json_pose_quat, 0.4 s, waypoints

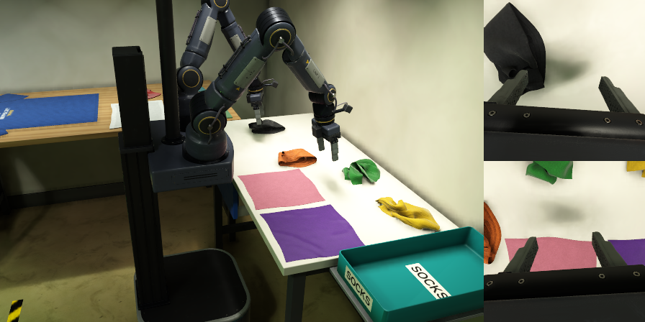R 481 -230 942, 21 2 -98, 9 -100 0, 79. L 400 276 901, 17 -4 -98, -41 -91 -3, 104. Base. Camera -187 -1434 1568, 25 86 -44, 96 -28 1
{"right": {"position": [0.481, -0.230, 0.942], "rotation": [0.005, -0.993, -0.045, -0.104], "gripper": 0.079}, "left": {"position": [0.400, 0.276, 0.901], "rotation": [0.004, 0.973, -0.213, 0.087], "gripper": 0.104}, "base": [0.000, 0.000, 0.000]}

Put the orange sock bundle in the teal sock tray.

{"left": {"position": [0.414, 0.326, 0.898], "rotation": [0.006, 0.990, -0.081, 0.117], "gripper": 0.110}}
